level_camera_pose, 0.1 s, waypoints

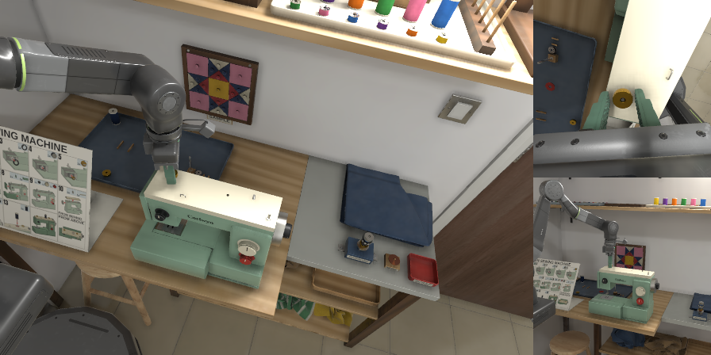R -150 607 495, 0 100 0, 13 0 -99, 34. Base. Camera 892, 9 77 63, 99 -12 0
R463652374500600500513500401034 B500500500

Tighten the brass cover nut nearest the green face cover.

R463652374500600500532500405034
